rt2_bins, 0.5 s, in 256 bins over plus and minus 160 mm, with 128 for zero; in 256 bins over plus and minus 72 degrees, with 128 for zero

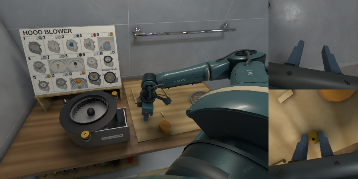R 351 -342 823, 0 0 -100, -71 70 0, 24. L -144 375 396, -42 -10 -90, -75 59 29, 41. Base. Head -40 40. Camera 95 -54 1315, 59 -49 -64, -64 -77 0

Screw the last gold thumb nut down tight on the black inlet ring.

0 130 130 150 128 128 129 223 128 128 128 128 128 128 160 128 128 128 128 128
